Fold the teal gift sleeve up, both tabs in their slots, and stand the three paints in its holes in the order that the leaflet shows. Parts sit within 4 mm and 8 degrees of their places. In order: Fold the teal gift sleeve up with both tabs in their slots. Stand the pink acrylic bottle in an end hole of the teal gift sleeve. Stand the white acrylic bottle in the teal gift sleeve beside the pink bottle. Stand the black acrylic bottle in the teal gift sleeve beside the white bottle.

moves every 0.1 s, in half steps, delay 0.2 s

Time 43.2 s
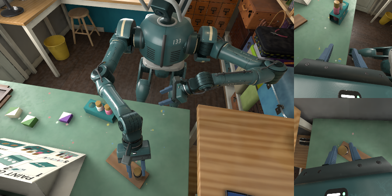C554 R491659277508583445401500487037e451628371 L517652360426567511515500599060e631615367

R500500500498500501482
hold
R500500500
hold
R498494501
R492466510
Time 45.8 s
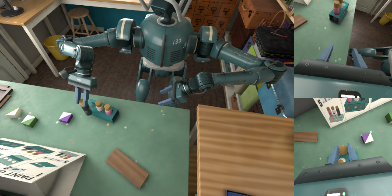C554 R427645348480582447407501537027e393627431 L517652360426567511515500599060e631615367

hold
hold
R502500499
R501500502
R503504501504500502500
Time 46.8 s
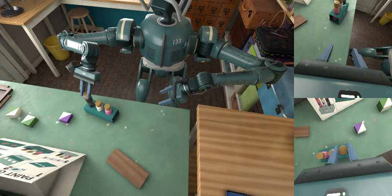C554 R428650360476584451409498542027e392626439 L517652360426567511515500599060e631615367

R499542498
R500526500
hold
hold
R500502500500500500515
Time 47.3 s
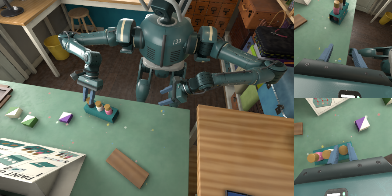C554 R428660360476584451409498542027e392628442 L517652360426567511515500599060e631615367

R500502500500500500511
hold
hold
R501494502
R501470504
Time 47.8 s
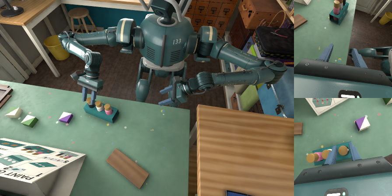C554 R428661360476584451409498542038e392628442 L517652360426567511515500599060e631615367

R500442507500500500522
R490430509
R475430510
R458438509
R449446510
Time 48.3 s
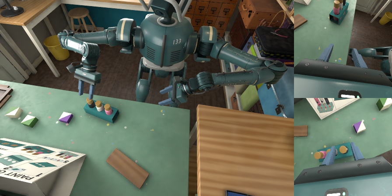C554 R427651361476584451409498542047e392626441 L517652360426567511515500599060e631615367

R446448510
R450450508
R467468505
R487490502
hold
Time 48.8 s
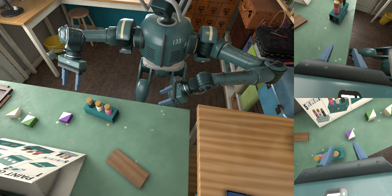C554 R414635364476584451409498542060e392623447 L517652360426567511515500599060e631615367

hold
hold
hold
hold
hold
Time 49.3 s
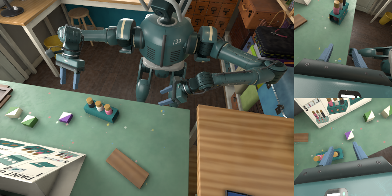C554 R413635364476584451409498542060e391623448 L517652360426567511515500599060e631615367

hold
hold
hold
hold
hold
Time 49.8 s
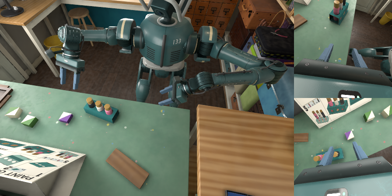C554 R413635364476584451409498542060e392623448 L517652360426567511515500599060e631615367

done
